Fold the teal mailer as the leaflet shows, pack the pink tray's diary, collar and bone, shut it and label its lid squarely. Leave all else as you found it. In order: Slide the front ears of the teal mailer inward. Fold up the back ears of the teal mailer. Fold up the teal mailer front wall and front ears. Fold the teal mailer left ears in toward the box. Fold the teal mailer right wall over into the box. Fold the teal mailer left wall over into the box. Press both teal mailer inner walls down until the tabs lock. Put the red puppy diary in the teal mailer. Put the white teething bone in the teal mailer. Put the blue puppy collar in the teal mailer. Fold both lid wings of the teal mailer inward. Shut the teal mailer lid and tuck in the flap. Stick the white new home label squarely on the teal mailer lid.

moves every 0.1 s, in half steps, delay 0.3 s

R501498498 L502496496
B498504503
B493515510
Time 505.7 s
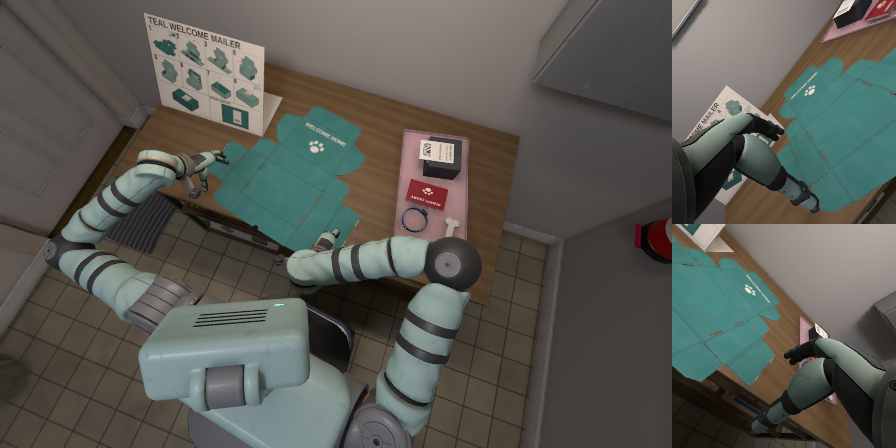C571 R495706300500600500547500588080t513490603i518589604m503590605e549628273 L417699353500600500453500412081t513510603i518411604m503410605e349678291

R495496496 L495498498 B487529519
B482541526
B479547530
B478548531
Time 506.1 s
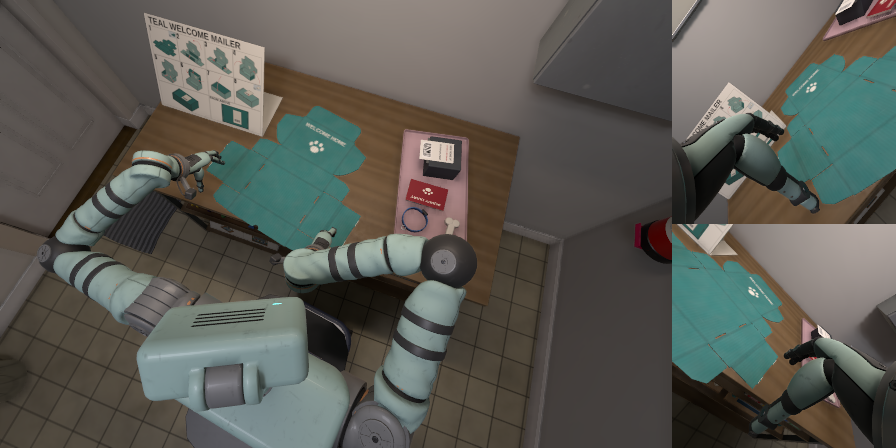C571 R491707301499600500545501589080t513490603i518589604m503590605e545628275 L412699352499600500455500411081t513510603i518411604m503410605e345678289

B480544529
R512498497 B485534523
B490521514
hold
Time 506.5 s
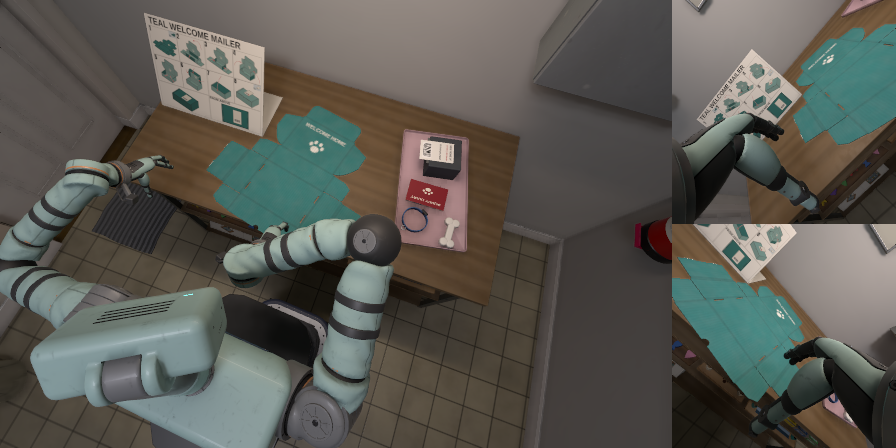C571 R457706304501600500537500593080t513490603i518589604m503590605e519627283 L374700348501600500463501407081t513510603i518411604m503410605e318678280

hold
hold
hold
hold
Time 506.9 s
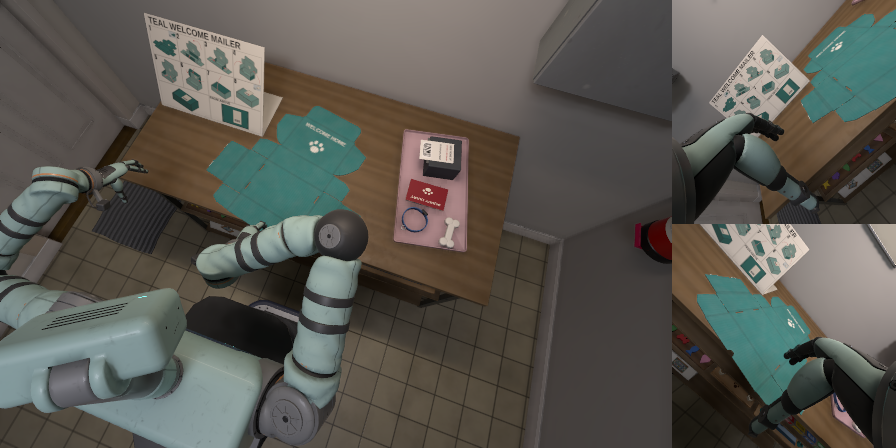C571 R447706304500600500534500594080t513490603i518589604m503590605e506628285 L363699345501600500466501406081t513510603i518411604m503410605e304677274

hold
hold
hold
hold
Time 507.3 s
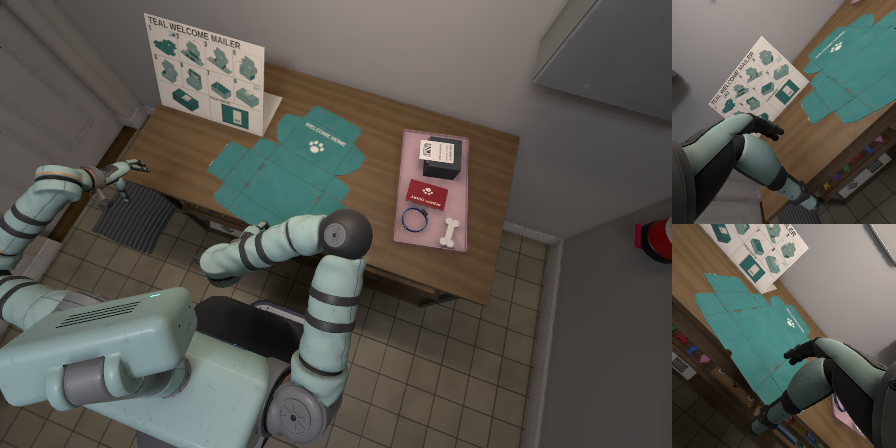C571 R448706304500600500534500594080t513490603i518589604m503590605e505628286 L363699345500600500466500406081t513510603i518411604m503410605e305678274

hold
R499494497 L499494497e497490497
R497482497e483462488 L498482495e491450491
R500464496e474428475 L500464496e488412488
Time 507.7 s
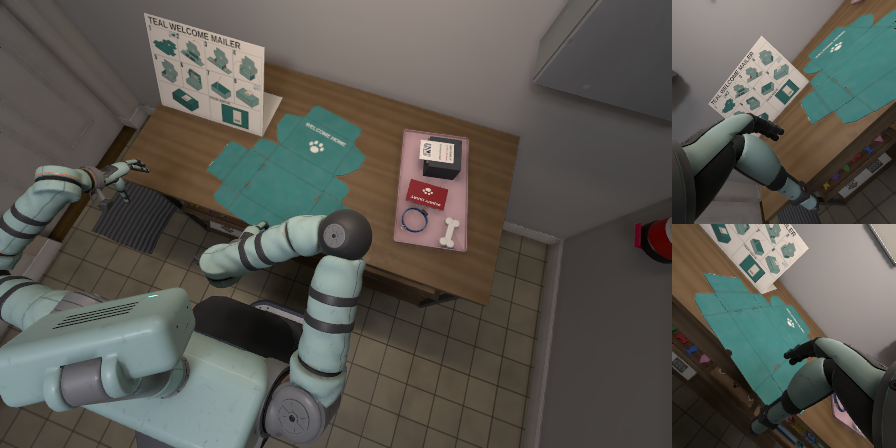C571 R448706304500600500534500594080t513490603i518589604m503590605e506628286 L364699345500600500466500406081t513510603i518411604m503410605e305678274

R502452495e475418472 L501450494e491398490
R502452495e476424474 L502450495e494404493
R503462497e478438479 L502460496e497420497
R502476501e482456486 L502476501e499444497
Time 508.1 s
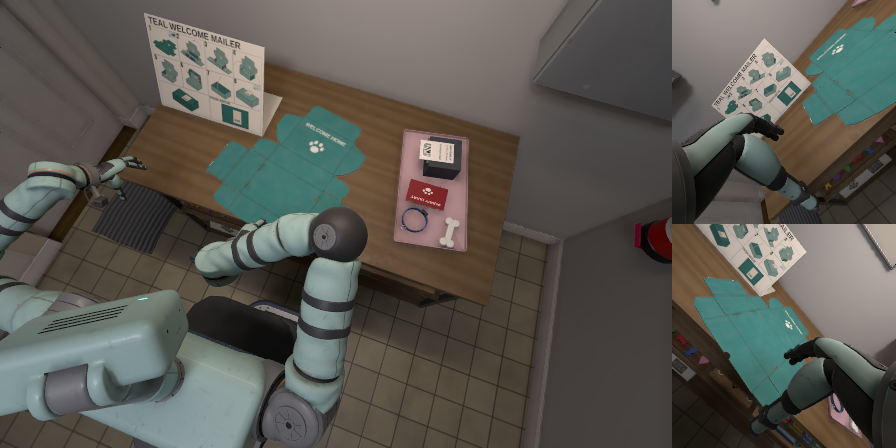C571 R447701304500600500534500594080t513490603i518589604m503590605e503619283 L363694345500600500466500406081t513510603i518411604m503410605e303668272

Re485480493 Le499472502
R502498501
hold
hold
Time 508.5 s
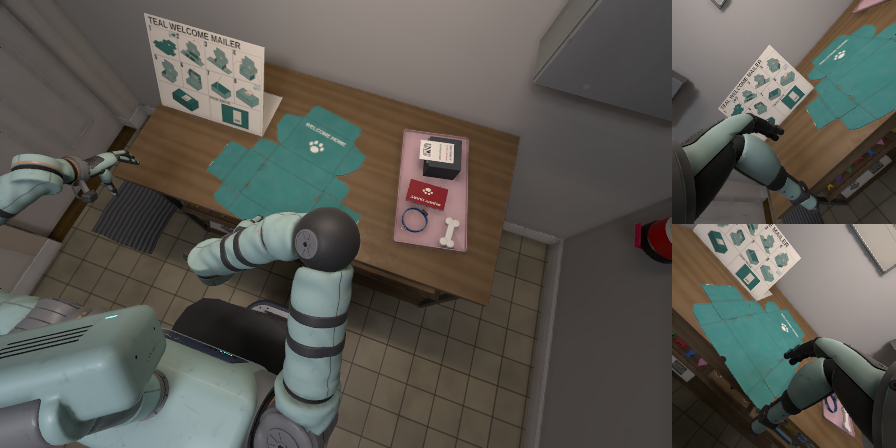C571 R448694304500600500534500594080t513490603i518589604m503590605e498605278 L363687345500600500466500406081t513510603i518411604m503410605e302649271

hold
hold
Li499500500m500508500
Li497500500m500529494
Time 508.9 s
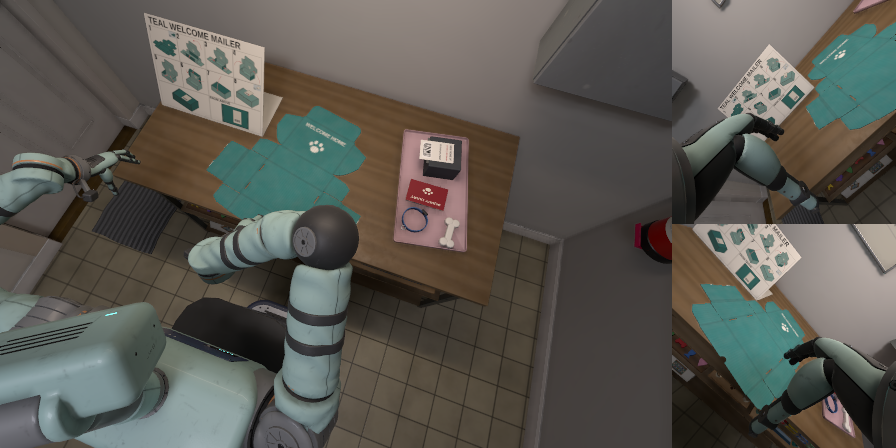C571 R448695304500600500534500594080t513490603i518589604m503590605e498604278 L363687345500600500466500406081t513510603i518411604m503410605e302649271

Li496500500m501547476
Li496500500m501543464
Lm503525466
hold
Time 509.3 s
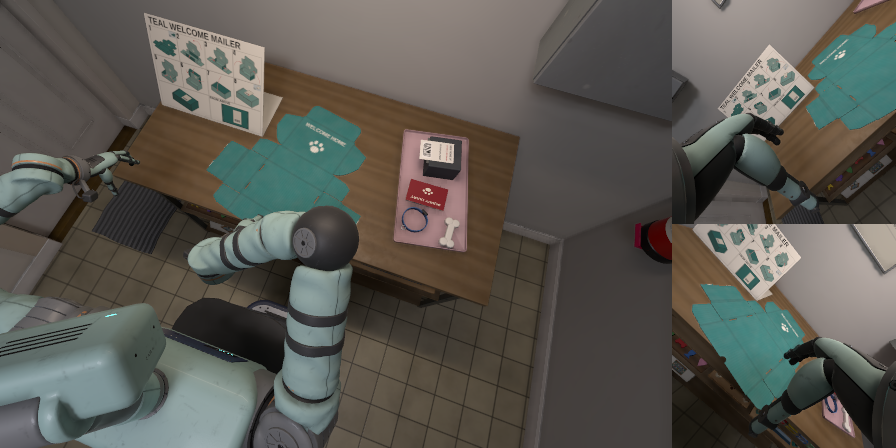C571 R448694304500600500534500594080t513490603i518589604m503590605e498604278 L363687345500600500466500406081t513510603i517411604m503420605e302649271

hold
Lm500501495
hold
Ri499500500m500492500
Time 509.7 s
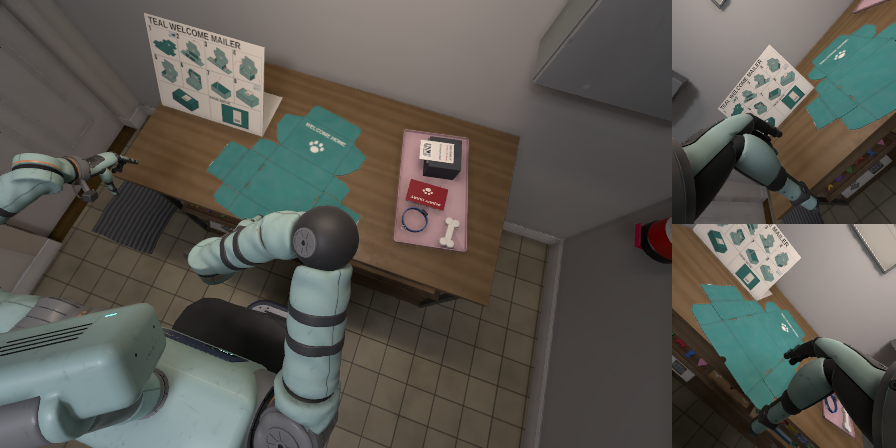C571 R448694304500600500534500594080t513490603i518589604m503590605e498604278 L363687345500600500466500406060t513511603i513412604m505463566e302649271

Ri497500500m500471494 Lm500500499
Ri496500500m501453476
Ri496500500m502457464
Rm502475466
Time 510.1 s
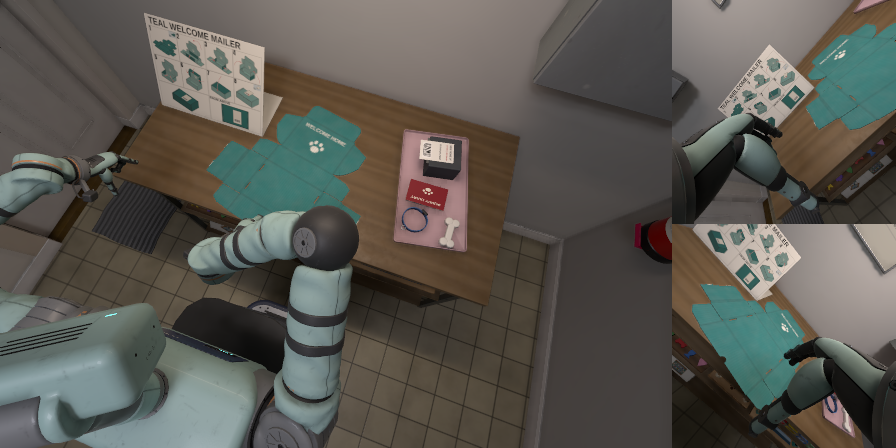C571 R448694304500600500534500594080t513490603i517589604m503585605e498604278 L363687345500600500466500406060t513511603i513412604m505464563e302649271

hold
hold
Rm500499495
hold
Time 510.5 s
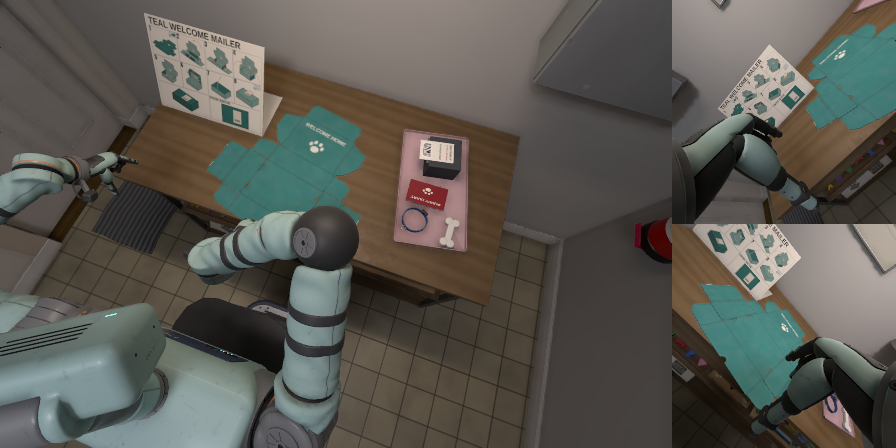C571 R448694304500600500534500594061t513490603i513588604m505538569e498604278 L363687345500600500466500406060t513511603i513412604m505464562e302649271

R499500493497502503500
R493508486491508511500e503508503
R485516476484516521500e506516507
R474520464474524528500e517524512
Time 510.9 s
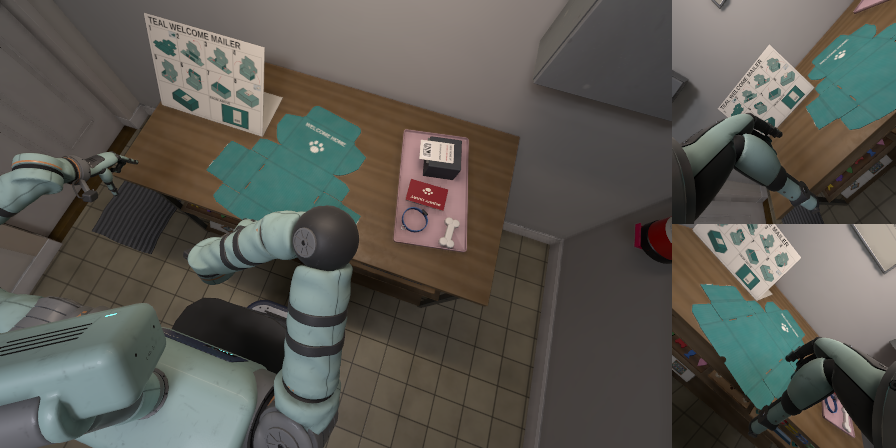C571 R448694304500600499534501594060t513489603i513588604m505536563e498604278 L363687345500600500466500406060t513511603i513412604m505464562e302649271

R464522453466532537500e522534514
R453520444457540547500e530544516
R442512439448550553500e537552516
R429498438439562558500e535558515
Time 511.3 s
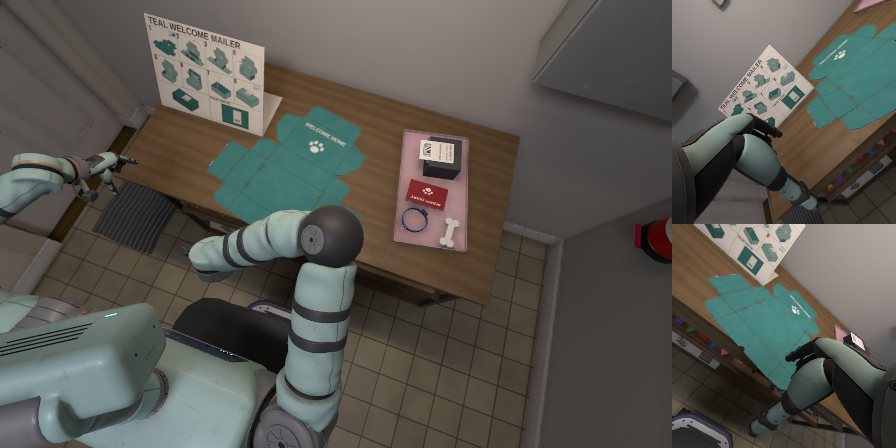C571 R442699298481597485545522586060t513489603i513588604m505536562e500607279 L363687345500600500466500406060t513511603i513412604m505464562e302649271

R420480443428572562500e544570513
R416458454417582564500e548578510
R417436474406590563500e548588506
R427418502395596563500e548596500
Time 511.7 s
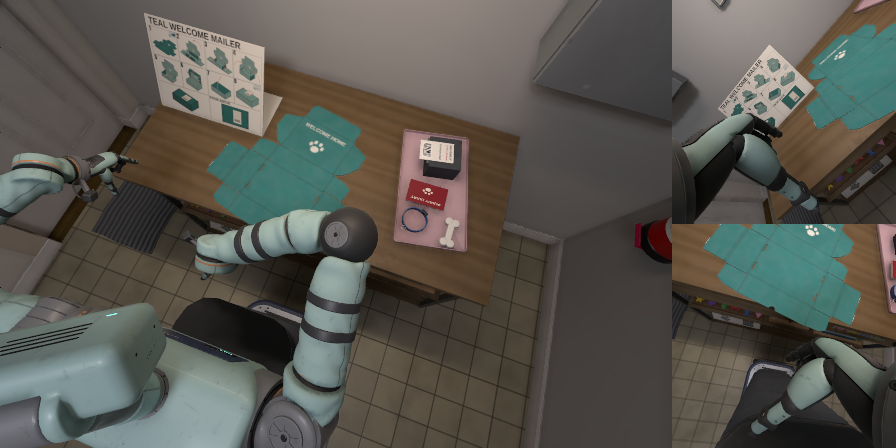C571 R426700284435569468554571544060t513489603i513588604m505536562e507618283 L363687345500600500466500406060t513511603i513412604m505464562e302649271

R442406536385598562500e554598491
R467404569378598562500e551602483
R498412598374594562500e551608474
R533430622377590565500e549612463
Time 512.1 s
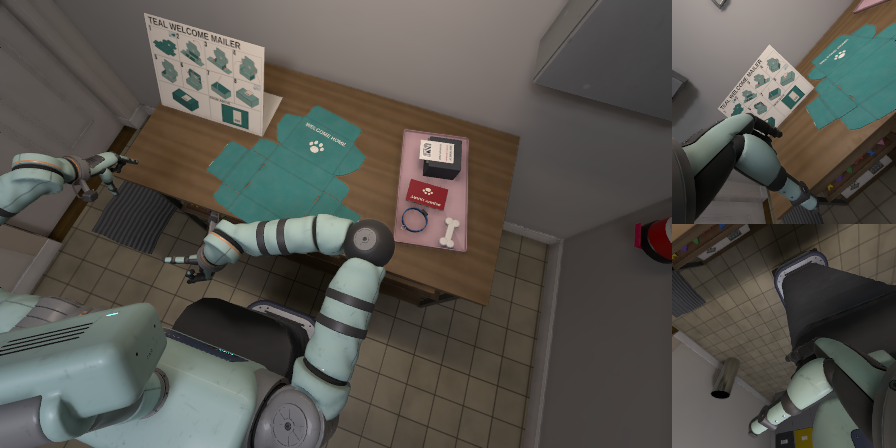C571 R408683283401514499513587453060t513489603i513588604m505536562e517635284 L363687345500600500466500406060t513511603i513412604m505464562e302649271

R570458638384586564500e548614451
R603494638394582560500
R629530628407580552500
R643566606416576541500e534602423
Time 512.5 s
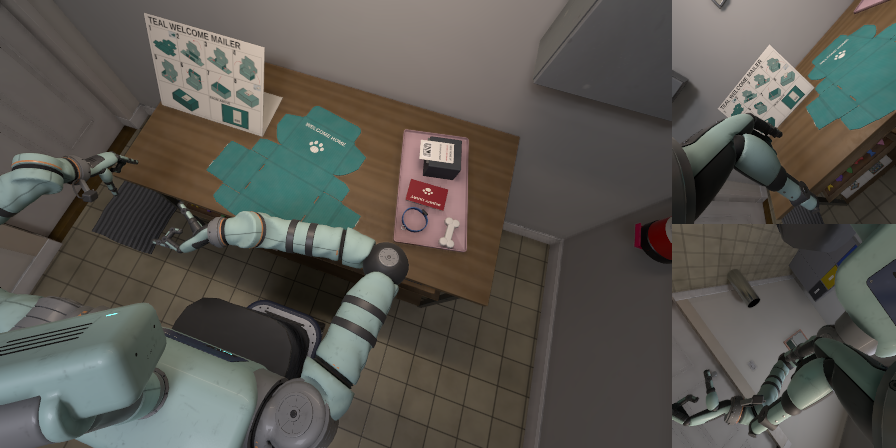C571 R410666309422501563437507422060t513489603i513588604m505536562e527656279 L363687345500600500466500406060t513511603i513412604m505464562e302649271

R650596576419568530500e528596418
R645618543422558522500e523586414
R634628509426548518500e517574413
R619626483430540515500e511562415
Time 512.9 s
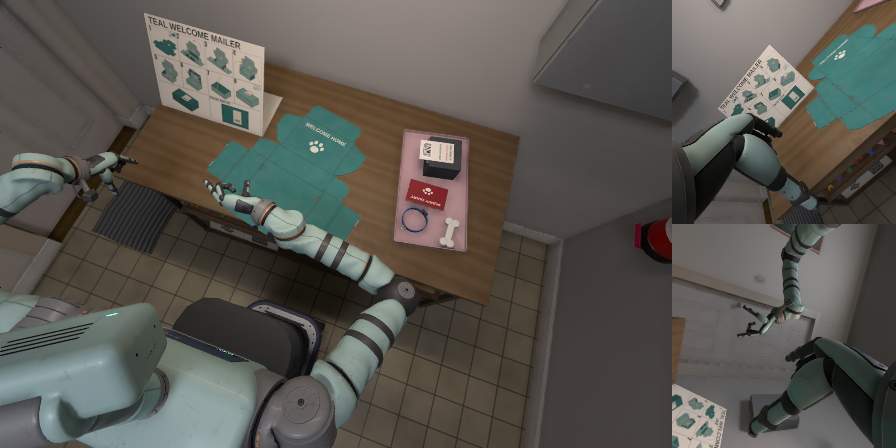C571 R440677336462535586418444487060t513489603i513588604m505536562e536677265 L363687345500600500466500406060t513511603i513412604m505464562e302649271

R600616463435530513500e506550422
R581600451442522512500e505540430
R563584447451514511500e504530438
R547566449460510511500e503522449
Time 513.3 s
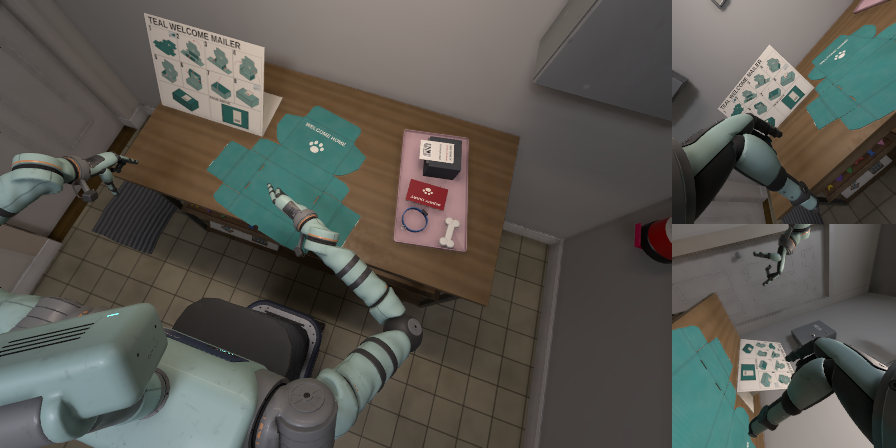C571 R465702338480571568429442540060t513489603i513588604m505536562e541693246 L363687345500600500466500406060t513511603i513412604m505464562e302649271

R536548455468506508500e502514461
R524532465478504505500e501510472
R512516479488502503500e500504485
R504504491
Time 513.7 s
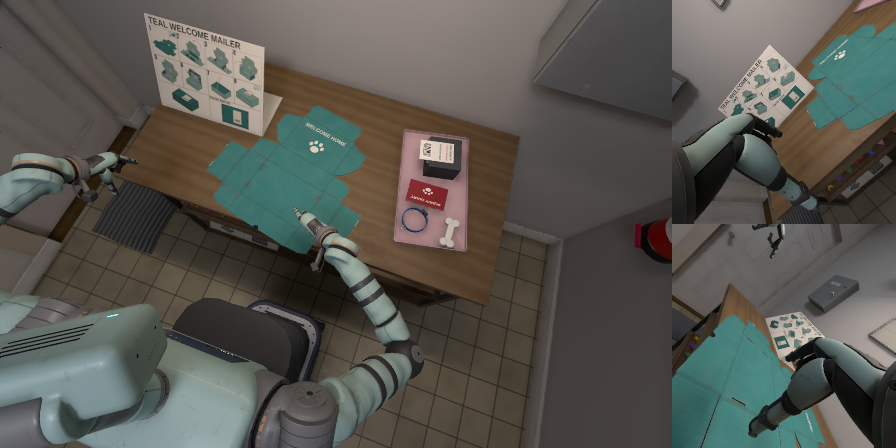C571 R481723325478590537441458569060t513489603i513588604m505536562e542700232 L363687345500600500466500406060t513511603i513412604m505464562e302649271

R502500496
hold
hold
hold
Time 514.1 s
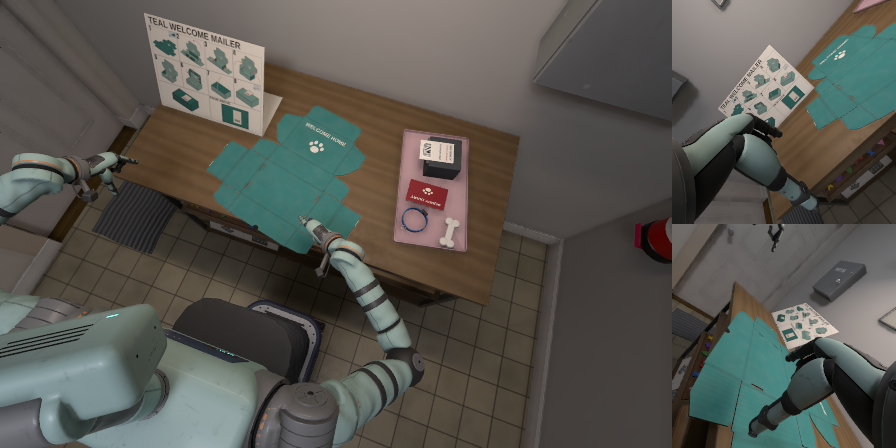C571 R483727321477593530443462573060t513489603i513588604m505536562e542701228 L363687345500600500466500406060t513511603i513412604m505464562e302649271

hold
R501494498
R500494496
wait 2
R501504498t500501501i500498501 L521518512504514495500t500499501i500502501
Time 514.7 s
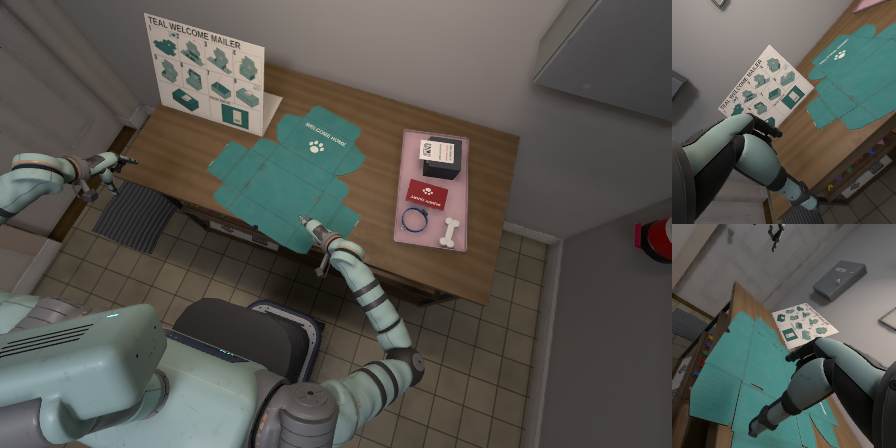C571 R483727321477593530443462573060t513489603i513588604m505536562e542701228 L363687345500600500466500406060t513511603i513412604m505464562e302649271

R501512498t500507501i500493500 L542540523508528492500t500493501i500507500
R501516498t500510499i500488494 L549546528509532491500t500490499i500512494
R503516499t500512494i500489492 L546546529509534489500t500488494i500511492e514538533
R501514498i500496494 L547546527509534489500i500504494
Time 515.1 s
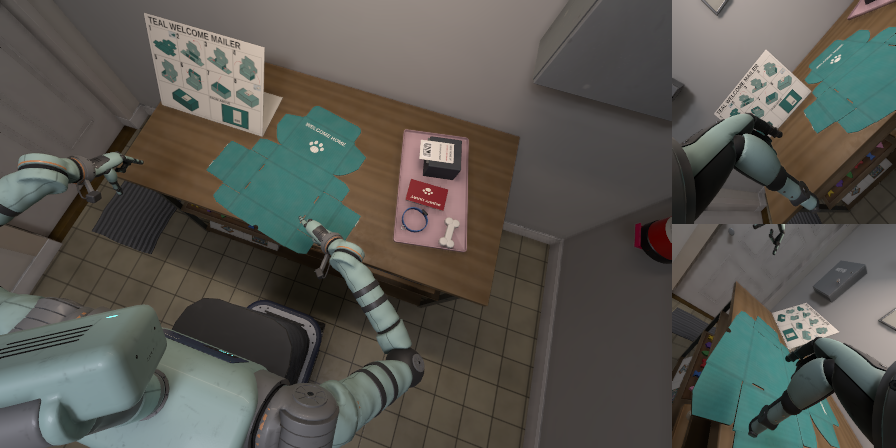C571 R483728320477593530443462573059t513490603i513587605m505536562e542701228 L366690347503600502459503409059t513510603i513413605m505464562e303649272

R498512499i500499496 L548546526509534489500i500501496
R498510499t498499495i500501500 L548546526509534489500t498501495i500499500
R499512497t499500499i500494500m500500499 L546548525511534490500t499500499i500507500m500500499
R501512498t499489499i500500499m500501500 L546546525511534490500t499511499i500500499m500499500
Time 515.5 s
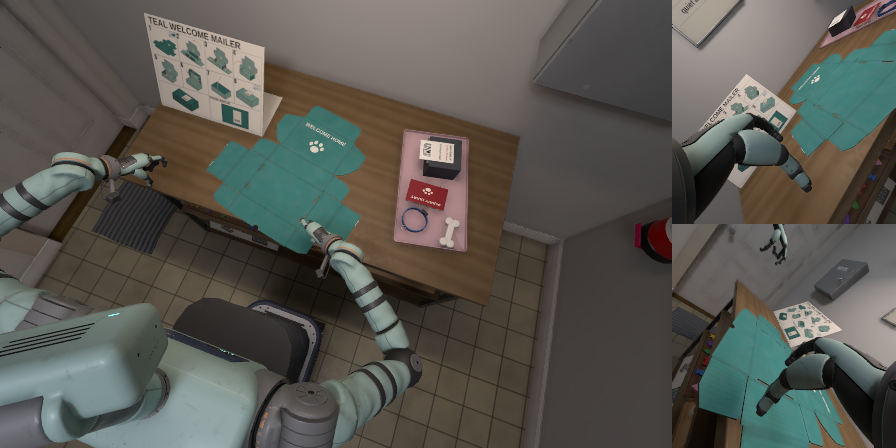C571 R483732321477593530443462573035t517508603i513574598m505536562e541702227 L377701354511599506439512422035t517492603i513426598m505464562e306656280

R501510498t499493500 L546546525509532489500t499507500
R499510497t500499494 L544546524509532489500t499501494m500500501
R498512499t500509497i500495500 L544546524510534491500t500491497i500505500m500501500
R498512499t500518499i501485498m500500497 L543544526510534491500t501482499i501515498m500500497
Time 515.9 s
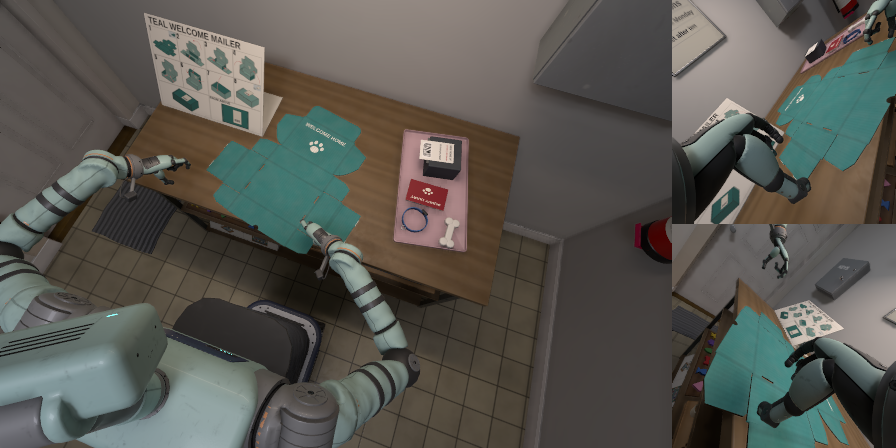C571 R483735321477593530443462573039t513503604i513572597m505537562e540703227 L387712360521597509422522442039t513497604i513428597m505463562e312673286

R501510498t499499498i499501500m500499500 L541546525510532491500t500501498i500499500m499500500
R501510498t500499499i500501500 L539554522510530491500t500501499i500499500m500499500
R499510497t500503498i500498500m500500499 L535562515508526492500t500497498i500502500m500500499
R498510499t500497498i500504500m500500501 L524568504504516495500t500503498i500496500m500500501
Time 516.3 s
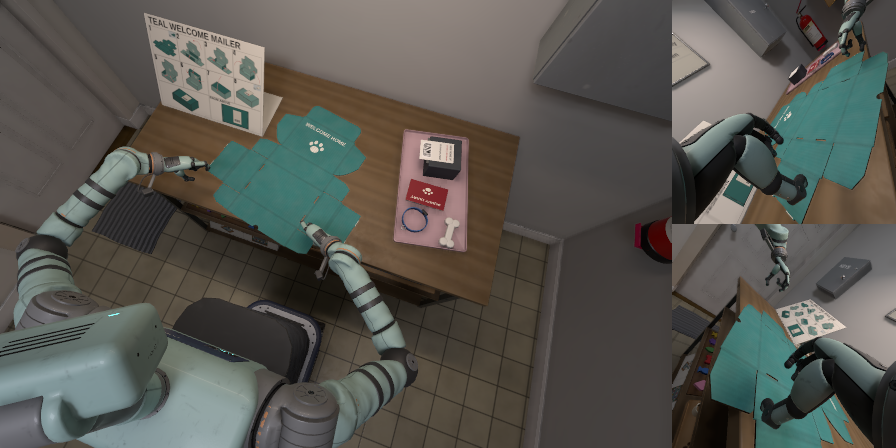C571 R482738321477593530443462573027t513512601i513565596m505537561e539704227 L397723366531595509412532465027t513488601i513435596m505463561e324688293

R498510499t500501499i500499499m500500499 L512566497t500499500i500501500m500501500
R499504497t500504499i500496499m500500497 L504538495t500496499i500504499m500500497
Rt500495498i500505500m500500501 Lt499505498i499495500m500500501
Rt500495498 L499496497502500501500t499505497
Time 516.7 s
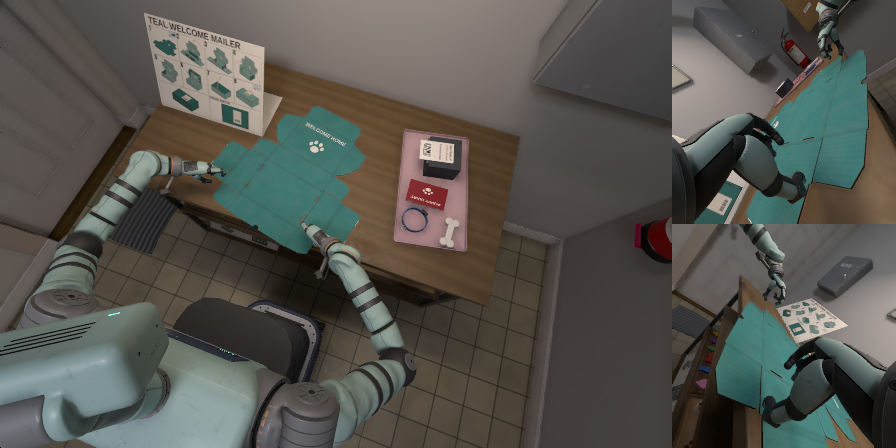C571 R482741321477593530443462573030t513510599i513568597m505536562e539705227 L404738369537593507409538481030t513490599i513432597m505463561e338697297

R501498498
Li500497500
hold
hold
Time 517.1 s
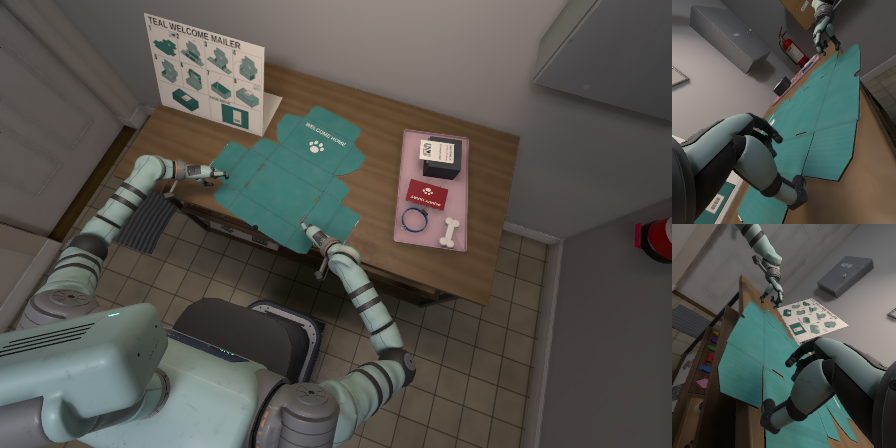C571 R482742321477593530443462573035t513506597i513573597m505536562e538705227 L404742369537593508409538481036t513494597i512427597m505464562e340700297

hold
L499494497
hold
L501494498
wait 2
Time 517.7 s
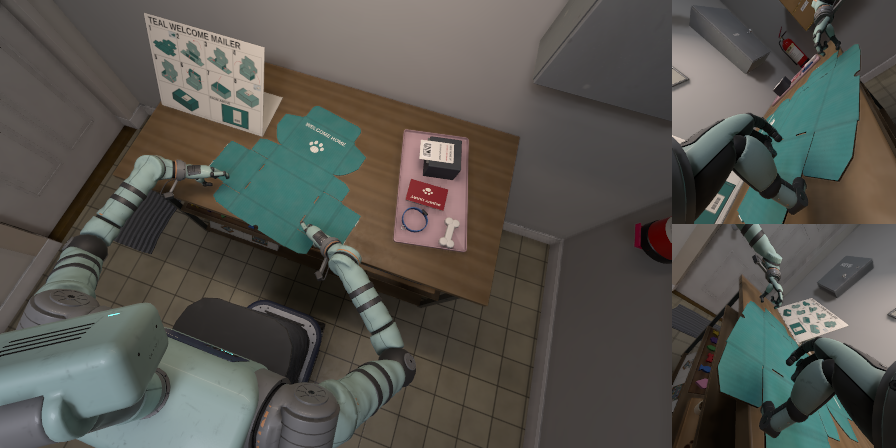C571 R482742321477593530443462573038t513505596i513574596m505536563e538705227 L404741369537593508409537481038t512495596i512426597m505463563e340700297

R501506498 L501510498
R502514496 L503522497
R500516496 L503526497
R499516497498502499500 L503524497500498500500
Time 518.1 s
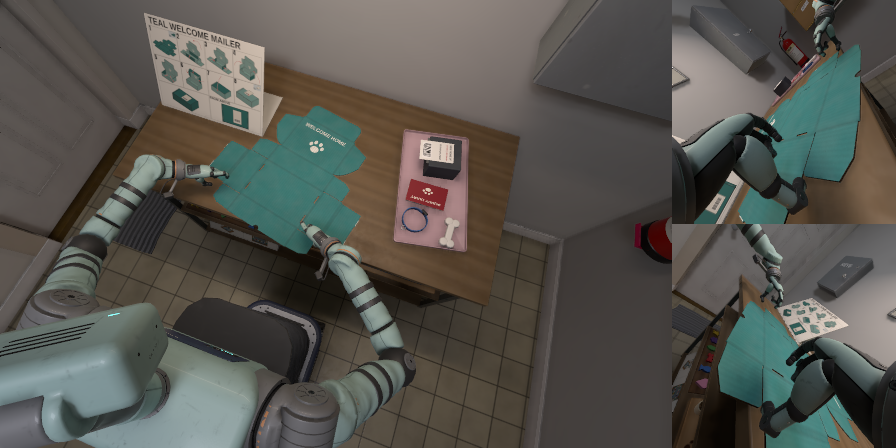C571 R482742321477593530443462573038t513505596i513574596m505536563e538705227 L404741369537593508409537481038t512495596i512426597m505463563e340699297

R501510498 L503514497
R502500496500500500500
R501498498
Lt501502501
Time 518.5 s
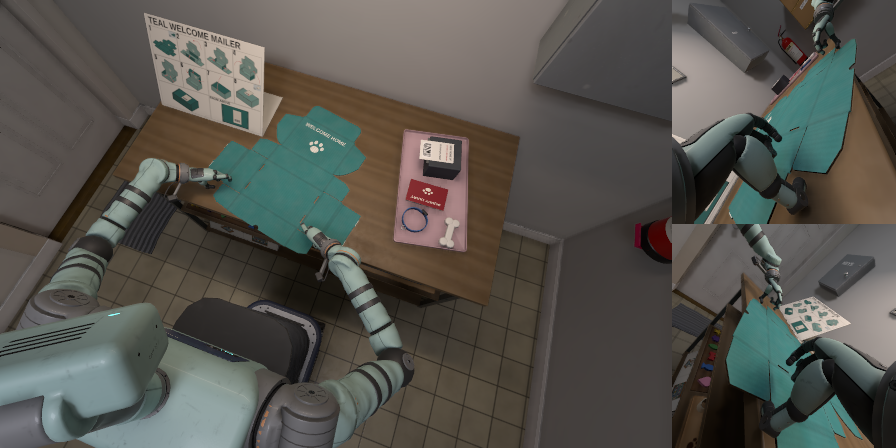C571 R482746321477593529443463573038t513505596i513574596m505536563e537706226 L405747369537593508410538480038t512495596i512426597m505463563e343702296

hold
R494500504 L507498494
R486502507 L514496489t501503501
R484500506 L516496488t502502501
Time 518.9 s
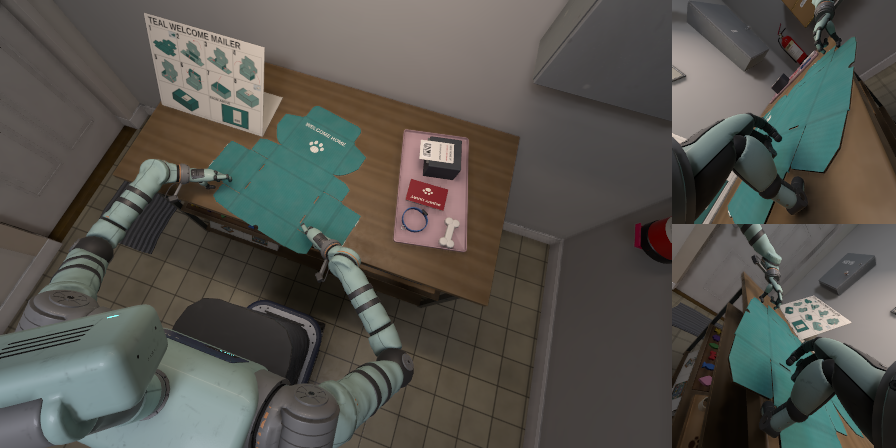C571 R482746321477593529443463573038t513505596i513574596m505536563e537706227 L405747368536593508409537480037t512494595i512426597m505463563e343702296

R487500505t500499500 L514498489
R496500498 L512498483t502501501
R507500490 L511500474
R514500484 L513502466
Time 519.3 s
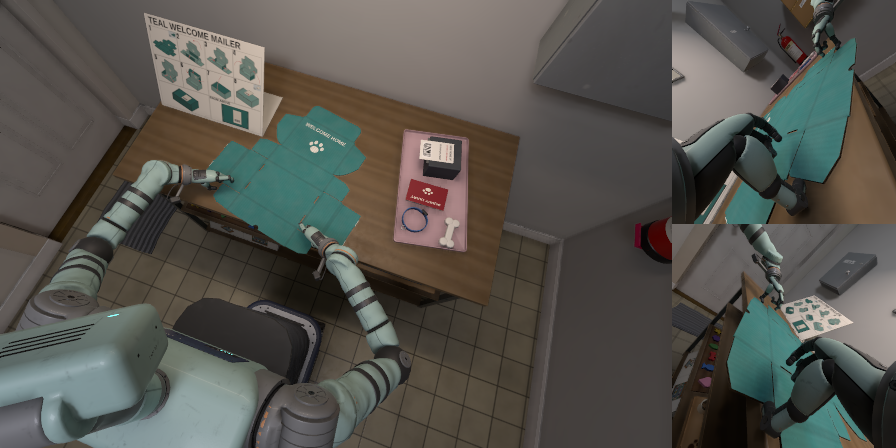C571 R480746322477593529443463573037t512505596i513574596m505536563e536707228 L407747367536593508409537480039t512496596i512426597m505463563e342702296

R516500479t502501500 L514502458t506499500
R521500472t503501500 L517502448t507499500
R528500467e517490466 L519502438t508499500
R532500462e520488461 L522502431t508498500
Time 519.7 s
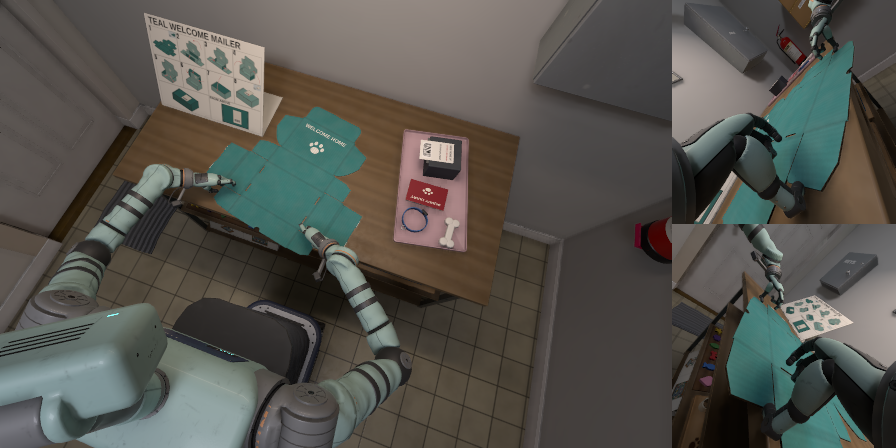C571 R481746321478593529443464573039t511504596i513574596m505536563e537707227 L409746363536593509409537480040t509497596i512426597m505463563e340703293

R536498459t504501500 L523500425t508498500
R538498458 L524500421t508498500
R538498458t504502500 L526500422
R534498463 L524500426
